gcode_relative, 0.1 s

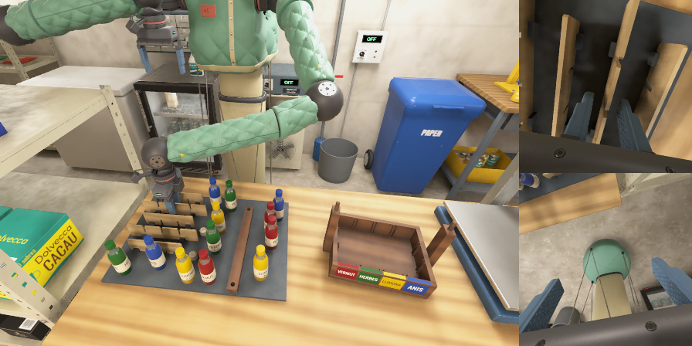R 488 -98 398, 0 0 -100, 0 -100 0, 110. L 757 -22 45, 0 0 -100, -100 -7 0, 30. Base. Camera 1276 360 643, -77 -14 -62, -18 98 -1

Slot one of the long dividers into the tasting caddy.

T2 G91 G1 X0.0 Y0.0 Z0.0 A0.0 B0.0 C0.0 S0.2
